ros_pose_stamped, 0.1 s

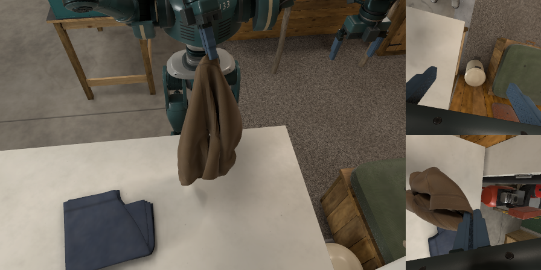R 454 -28 607, 53 20 -82, 77 28 57, 3. L 349 420 478, 0 0 -100, 0 100 0, 110. Base. Camera 1025 -117 1086, -57 7 -82, 12 99 0
right_pose: {position: {x: 0.4541, y: -0.0280, z: 0.6074}, orientation: {x: 0.547, y: 0.783, z: 0.243, w: 0.169}}
right_gripper: {position: 0.0027}
left_pose: {position: {x: 0.3487, y: 0.4204, z: 0.4782}, orientation: {x: 0.000, y: -1.000, z: 0.000, w: 0.000}}
left_gripper: {position: 0.1100}
base: {forward: 0.0000, left: 0.0000, turn_left: 0.000}

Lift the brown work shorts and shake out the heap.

right_pose: {position: {x: 0.4538, y: -0.0280, z: 0.6082}, orientation: {x: 0.547, y: 0.783, z: 0.244, w: 0.170}}
right_gripper: {position: 0.0023}
left_pose: {position: {x: 0.3485, y: 0.4205, z: 0.4782}, orientation: {x: 0.000, y: -1.000, z: 0.000, w: 0.000}}
base: {forward: -0.0003, left: 0.0000, turn_left: 0.000}
